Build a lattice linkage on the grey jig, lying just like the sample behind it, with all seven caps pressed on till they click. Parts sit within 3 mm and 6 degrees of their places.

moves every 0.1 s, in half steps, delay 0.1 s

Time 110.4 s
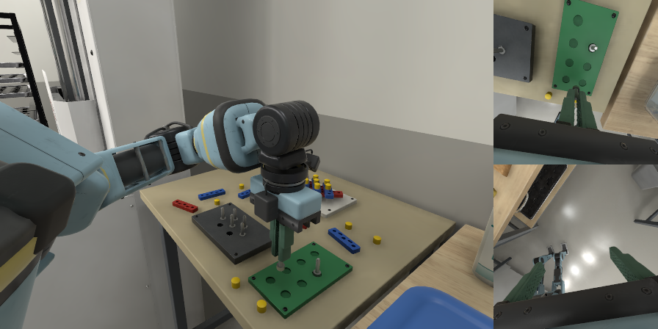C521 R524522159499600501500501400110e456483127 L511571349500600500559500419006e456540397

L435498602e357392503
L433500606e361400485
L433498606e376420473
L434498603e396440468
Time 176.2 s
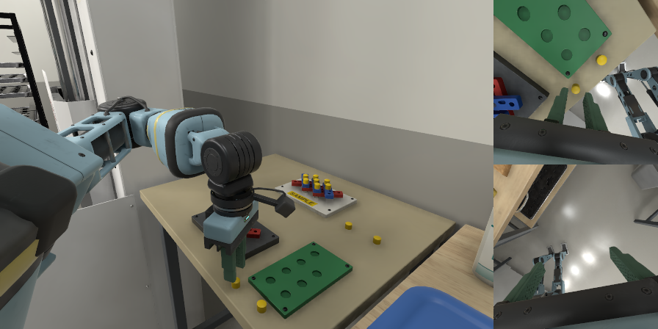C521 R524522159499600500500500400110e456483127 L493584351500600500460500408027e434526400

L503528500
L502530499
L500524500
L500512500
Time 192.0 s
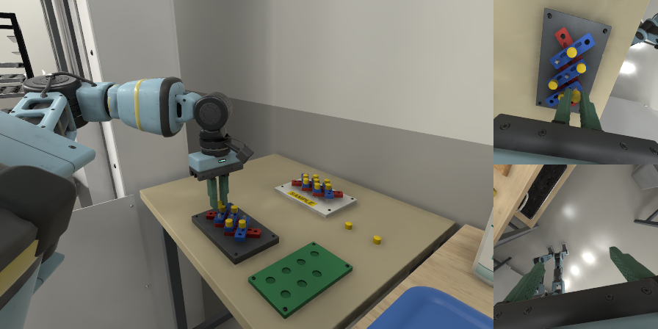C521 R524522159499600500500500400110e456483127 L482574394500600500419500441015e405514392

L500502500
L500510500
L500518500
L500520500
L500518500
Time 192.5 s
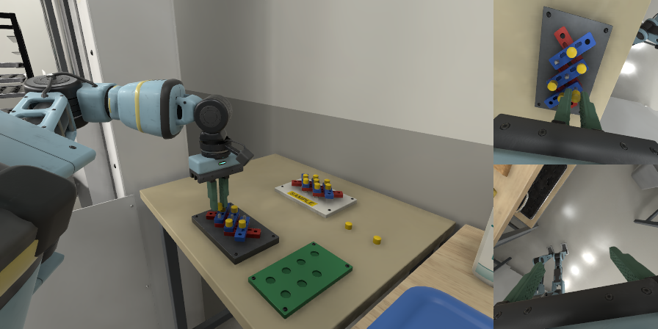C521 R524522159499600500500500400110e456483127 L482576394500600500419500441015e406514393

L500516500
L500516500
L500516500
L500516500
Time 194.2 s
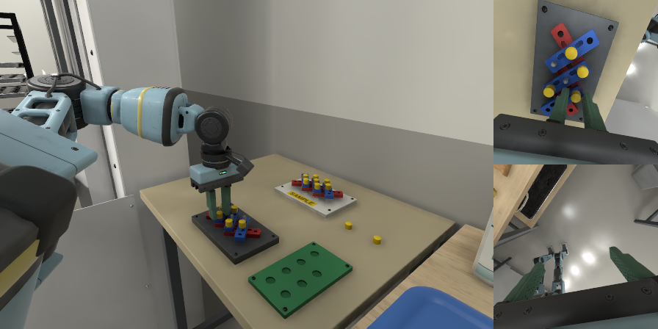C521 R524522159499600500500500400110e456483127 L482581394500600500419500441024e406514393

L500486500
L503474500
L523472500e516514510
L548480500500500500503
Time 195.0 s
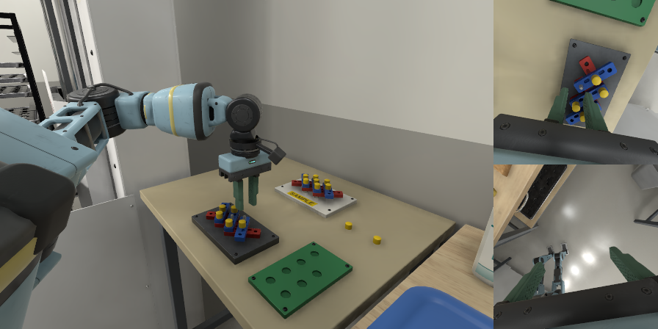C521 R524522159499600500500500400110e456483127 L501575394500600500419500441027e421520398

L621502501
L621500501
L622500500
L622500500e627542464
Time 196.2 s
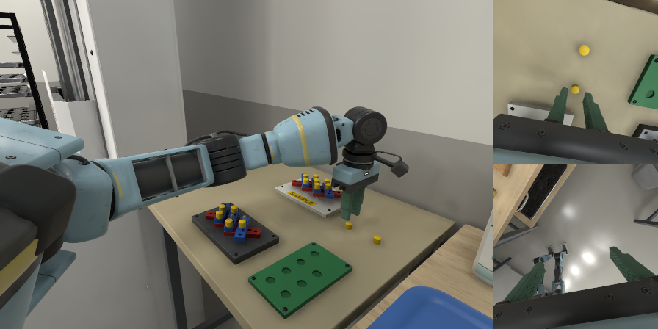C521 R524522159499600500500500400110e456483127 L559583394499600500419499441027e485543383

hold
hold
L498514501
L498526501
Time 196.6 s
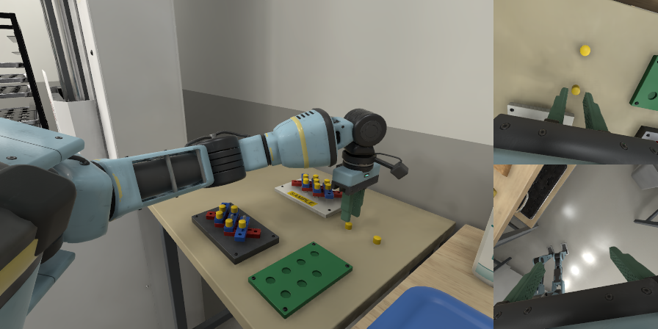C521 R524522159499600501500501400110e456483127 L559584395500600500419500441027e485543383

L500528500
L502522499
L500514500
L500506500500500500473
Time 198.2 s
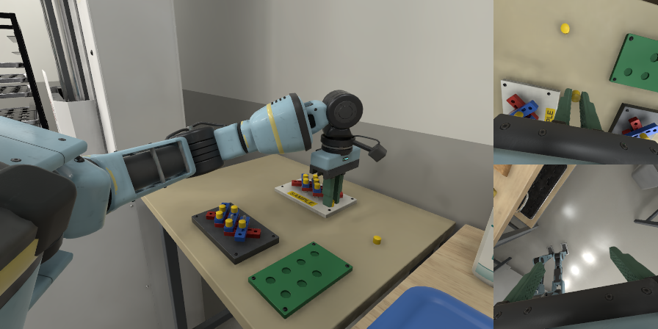C521 R524522159499600501500501400110e456483127 L544573394501600501419501441015e473541391

L364502493
L365500494
L368500494
L375500494
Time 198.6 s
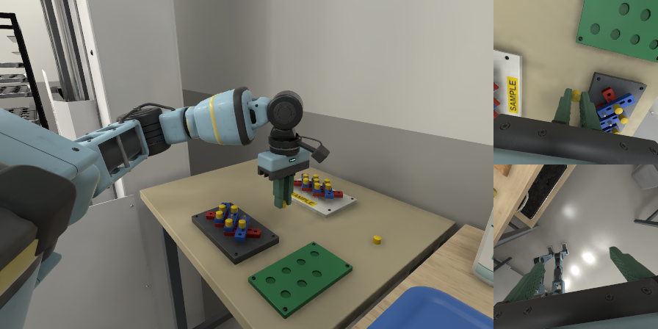C521 R524522159499600501500501400110e456483127 L515573393501600501419501441015e443532400

L403500493
L435500495e434470488
L469502499
hold
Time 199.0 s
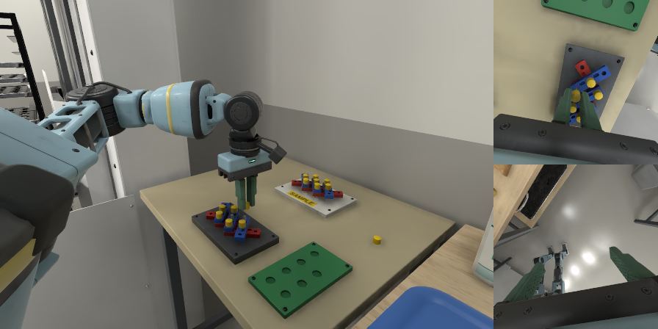C521 R524522159499600501500501400110e456483127 L497573392501600501419501441015e421520398

L500502500498498501500
hold
L500500500500500500500
L500502500
L500510500
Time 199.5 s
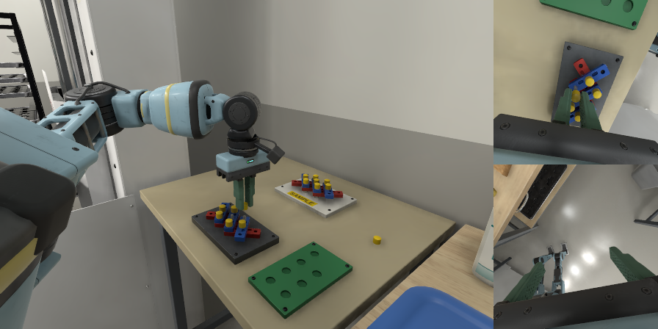C521 R524522159499600500500500400110e456483127 L497573392500600500419500441015e420519398

L500518500
L500520500
L500518500
L498516501
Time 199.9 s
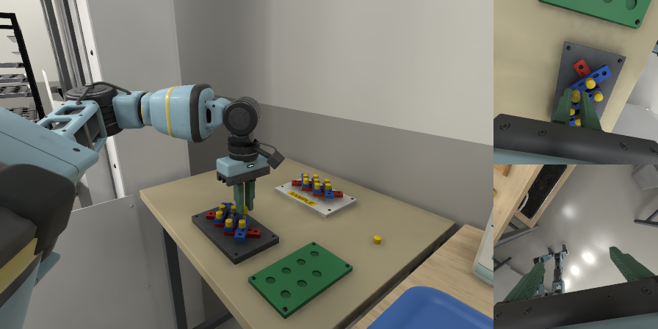C521 R524522159499600500500500400110e456483127 L497576392500600500419500441015e420519398

L500514500
L500516500
L500518500
L500516500
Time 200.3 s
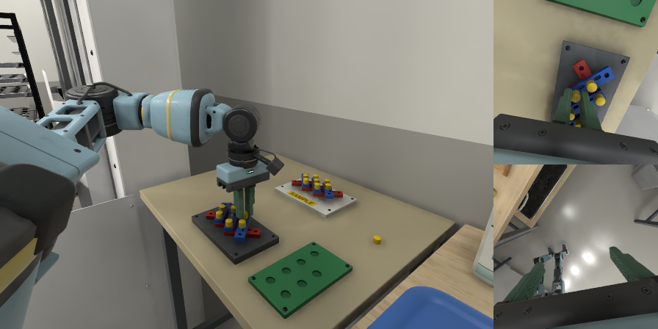C521 R524522159499600500500500400110e456483127 L497580392500600500419500441015e420519398

L500518500
hold
hold
L500508500
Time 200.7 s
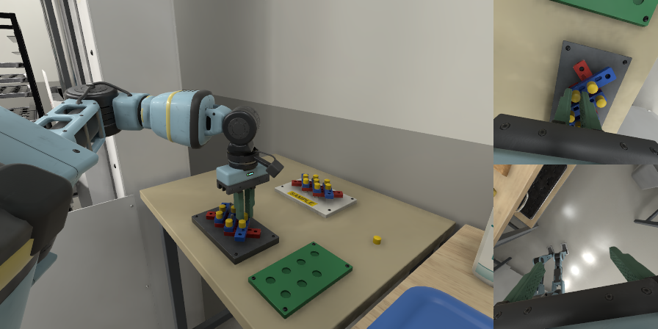C521 R524522159499600501500501400110e456483127 L497581392501600501419501441015e420519398

L500500500498500501510
L500498500498500501509
hold
hold
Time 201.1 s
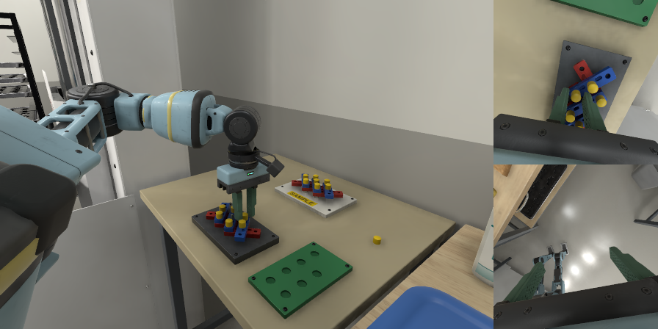C521 R524522159499600500500500400110e456483127 L497580392500600500419500441024e421519398

L499498498
L500486500
L507474499
L532474495
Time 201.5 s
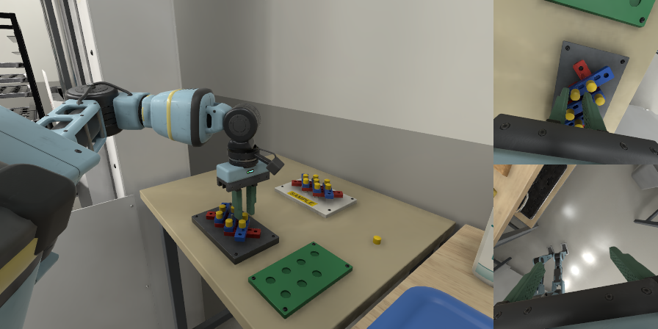C521 R524522159499600500500500400110e456483127 L497578392500600500419500441024e420519398

L564482490500500500503
L598492486
L620498481
L629502480
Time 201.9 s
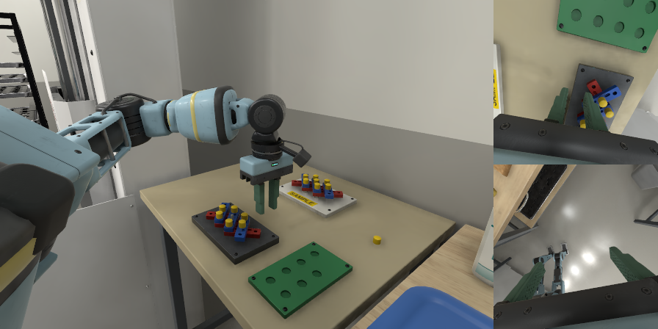C521 R524522159499600500500500400110e456483127 L513575389500600499419500441027e433526400

L631502478502500499500e640564474
L631500478e639548459
L632498480e636532446
L632502480e632518434
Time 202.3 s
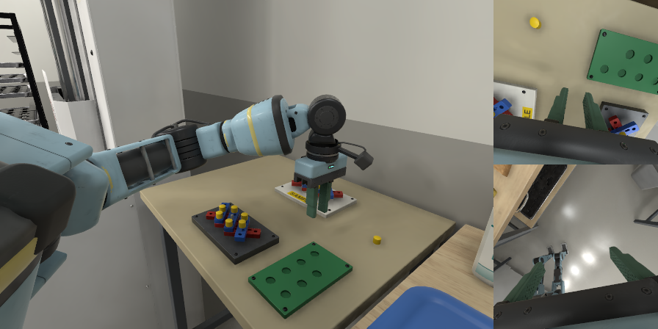C521 R524522159499600500500500400110e456483127 L540575385500600499419499441027e463540395

L629502480e620500426
L610514482
L585526489
L550538496
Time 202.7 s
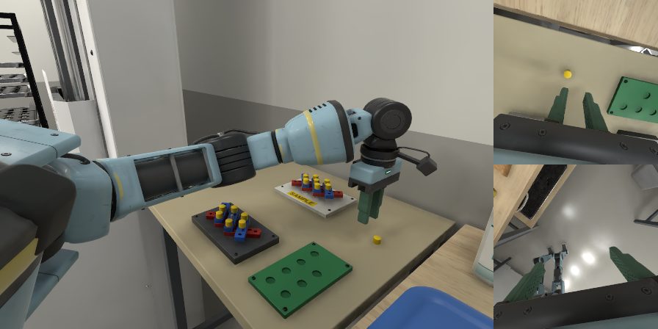C521 R524522159499600500500500400110e456483127 L565577381499600499419499441027e489542380

L523540500
L507526502
hold
L500500503
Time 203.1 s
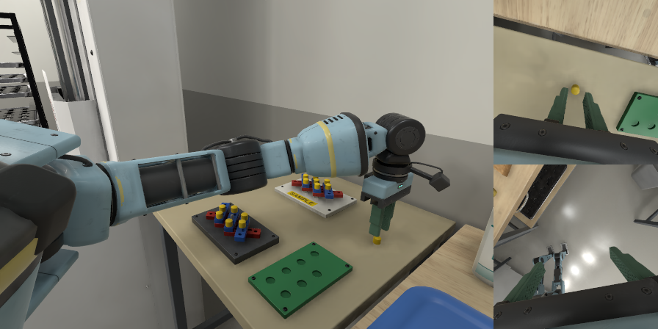C521 R524522159499600500500500400110e456483127 L570583380500600499419499441027e495543374

hold
hold
hold
L502514499
L502528499
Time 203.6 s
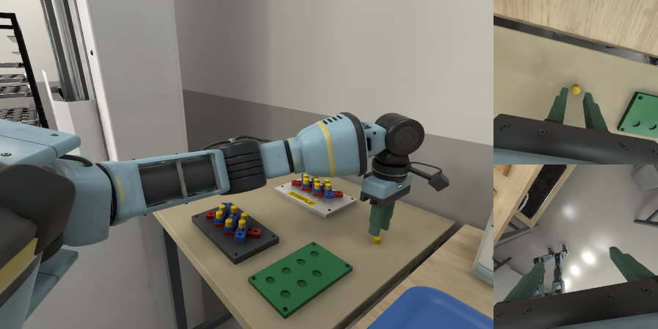C521 R524522159499600500500500400110e456483127 L570583381500600500419500441027e495543375

L500530500
L500522500
L500512500
L500506500500500500473
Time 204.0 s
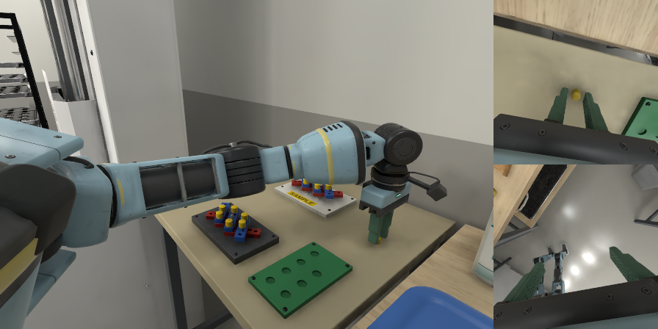C521 R524522159499600500500500400110e456483127 L570589380500600500419500441027e494546375

hold
hold
hold
L500498500
L500482500
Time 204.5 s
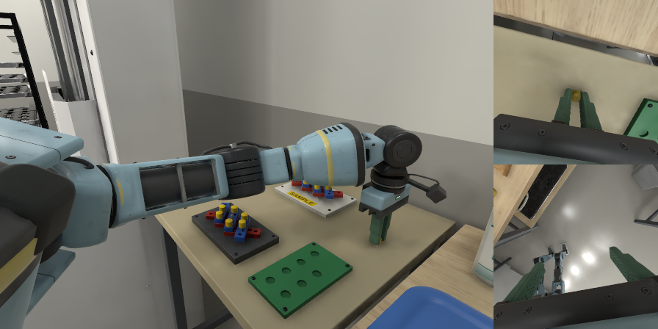C521 R524522159499600501500501400110e456483127 L570589380500600500419500441015e494546374

L497462500
L491438502
L477428503
L451442508
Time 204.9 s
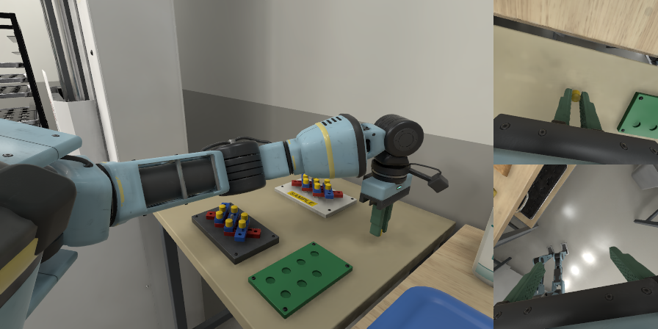C521 R524522159499600500500501400110e456483127 L569582381500600500419500441015e494543375

L423468512
L400488518e406502569
L385498519e392494570
L377502518
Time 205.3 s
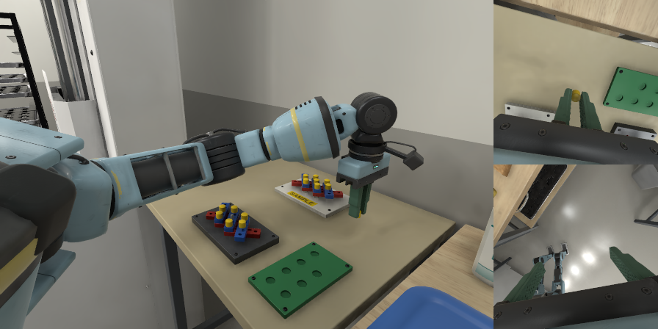C521 R524522159499600501500501400110e456483127 L555573383501600501419501441015e481542386

L376500517
L377500518
L375500520
L375500520
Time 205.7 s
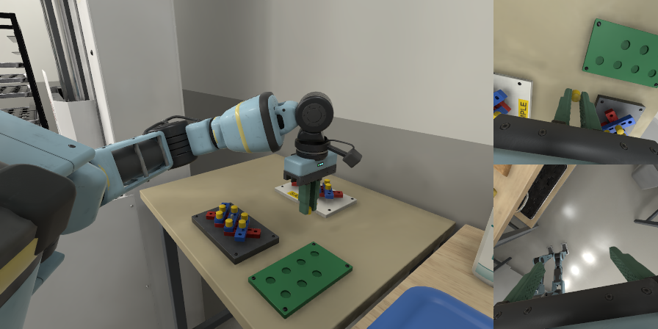C521 R524522159499600501500501400110e456483127 L529573387501600501419501441015e454537398

L377500518
L381500517e372430489
L391500517
L416500513
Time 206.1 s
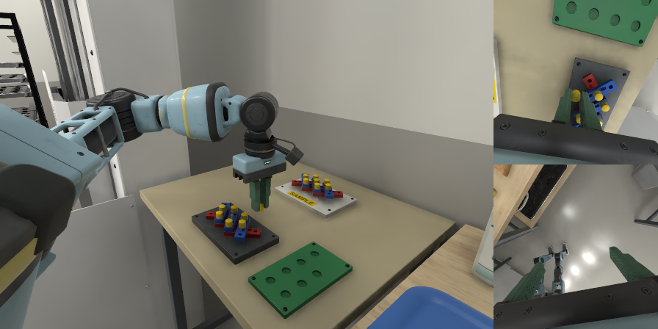C521 R524522159499600501500501400110e456483127 L503573391501600501419501441015e426522399

L443500509
L474500505
hold
L500500500
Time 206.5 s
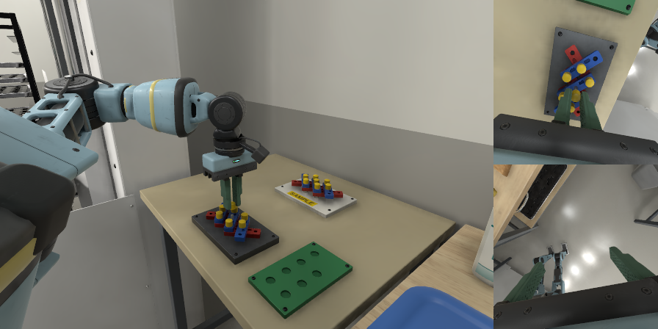C521 R524522159499600501500501400110e456483127 L490574393501600500419500441015e413515395

hold
L500502500
L498510501
L500518503
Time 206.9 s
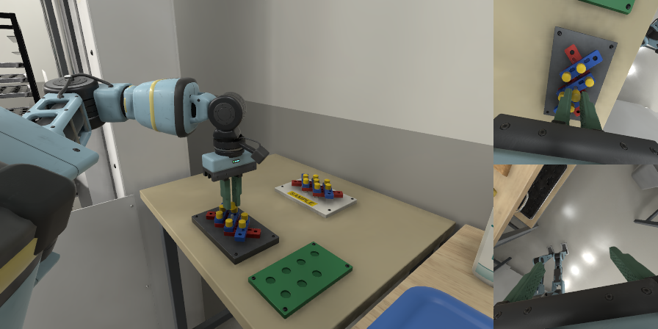C521 R524522159499600500500501400110e456483127 L490574393500600500419500441015e413515395

L500520503
L500518500
L500516500
L500514500
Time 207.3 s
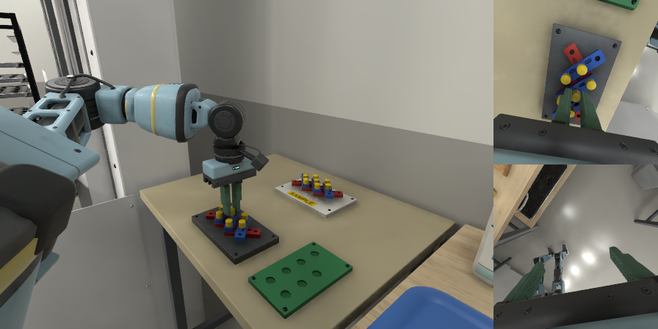C521 R524522159499600500500500400110e456483127 L489578393500600500419500441015e413515395

L500516500
L500518500
L500516500
L500518500
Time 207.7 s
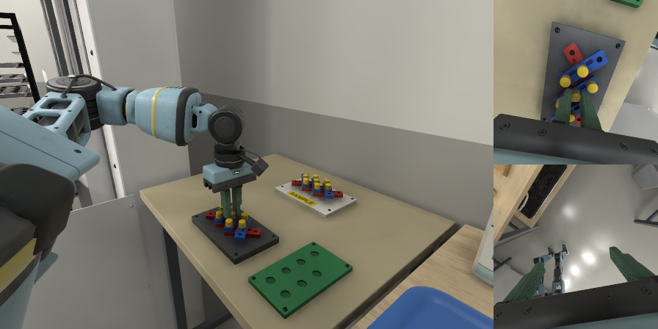C521 R524522159499600501500501400110e456483127 L489580393501600500419501441015e413515395

hold
hold
L500508500
L500500500498500501510
L500500500498500501509
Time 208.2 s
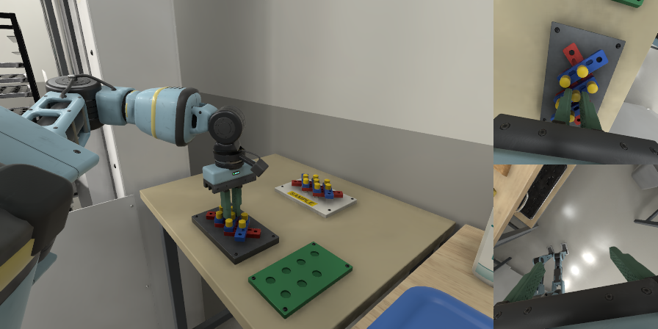C521 R524522159499600501500501400110e456483127 L489580393500600500419501441015e413515395

L500498500
hold
L500496500
L500484500
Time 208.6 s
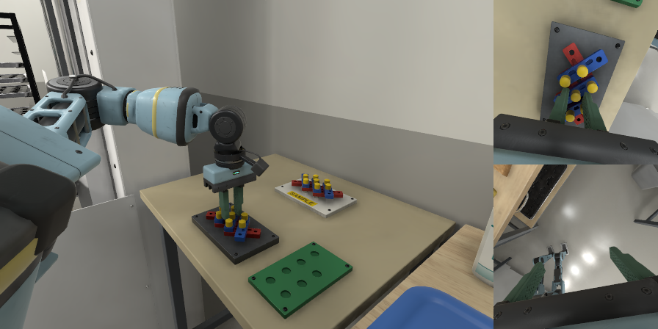C521 R524522159499600501500501400110e456483127 L489580393500600500419500441024e413515395

L500466500
L500438500e494502499
L500412500500500500540e497504500
L497400500500500500540
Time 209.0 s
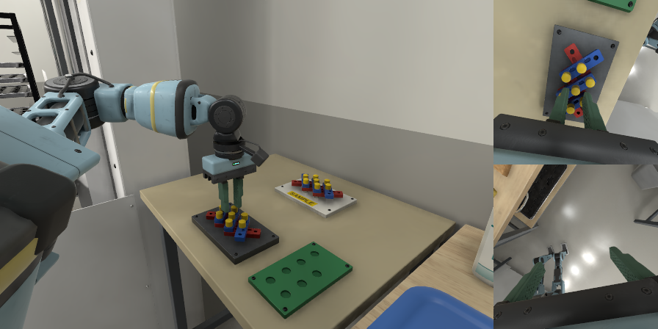C521 R524522159499600500500500400110e456483127 L489573393500600500419500441024e413515395

L492404499500500500540
L488426497500500500531
L482452496
L476478496
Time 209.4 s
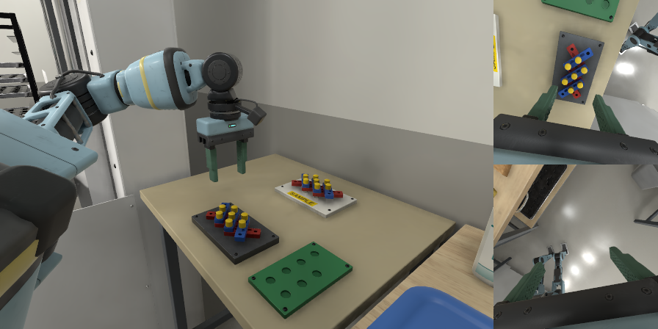C521 R524522159499600500500501400110e456483127 L488553392501600500419500441068e412514395

L475494494
L483500495
hold
hold
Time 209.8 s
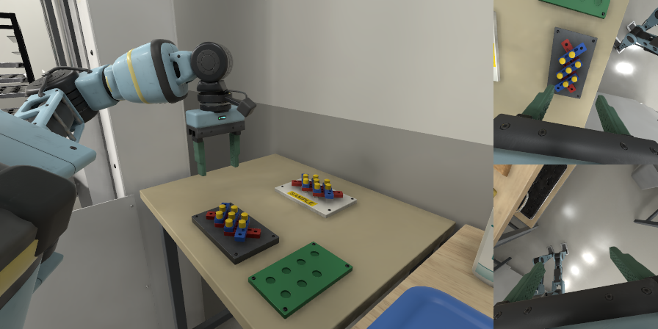C521 R524522159499600500500500400110e456483127 L483551391501600500419500441070e408513393

hold
hold
hold
hold
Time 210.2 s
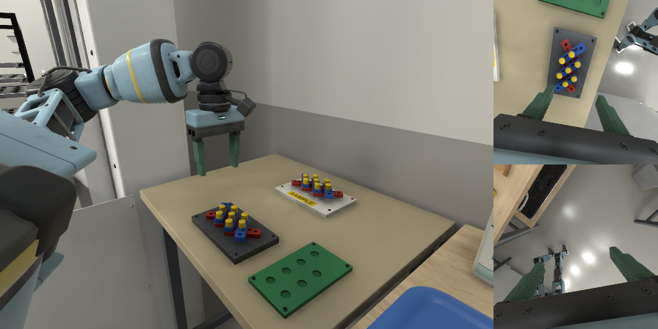C521 R524522159499600500500500400110e456483127 L483551391500600500419500441070e408512393

hold
hold
hold
hold
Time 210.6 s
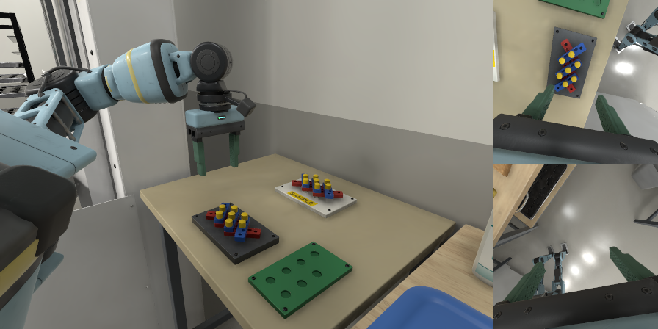C521 R524522159499600500500500400110e456483127 L483551391500600500419500441070e408513393

hold
hold
hold
hold
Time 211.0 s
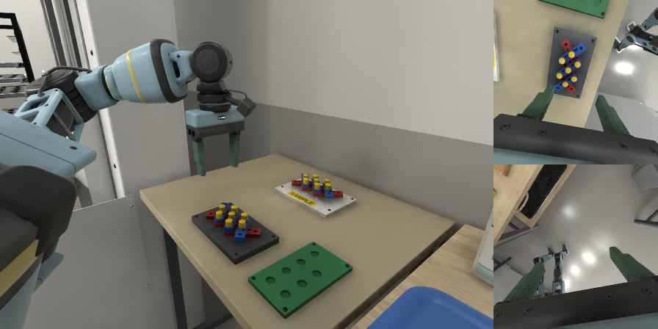C521 R524522159499600500500500400110e456483127 L483551391500600500419500441070e408513393

done
